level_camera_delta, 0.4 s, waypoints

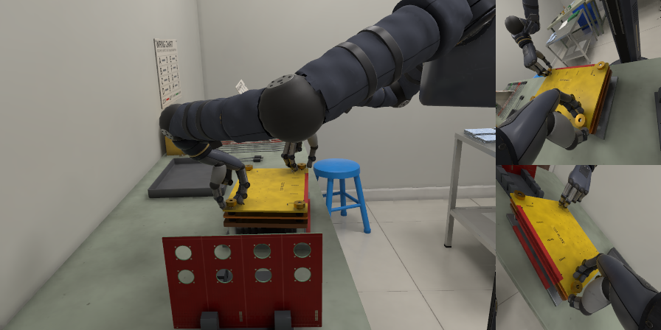R 137 338 1096, 0 100 1, -95 0 -32, 31, tips 14 23 124, 24 70 126, 6 69 125, -10 41 61, -22 40 55. L -57 338 846, 0 100 -1, -78 -1 -63, 28, tips 16 -26 123, 24 -68 125, 6 -68 125, -10 -43 58, -22 -41 53. Base. Camera 448, -1 29 96, 100 5 0

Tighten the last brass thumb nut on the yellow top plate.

R499499501499412500499t501501500i500499500m500500500r500500504l500500503 L500499500500412500502t500500500i500500500m501498500r500503506l501502505 B500500500
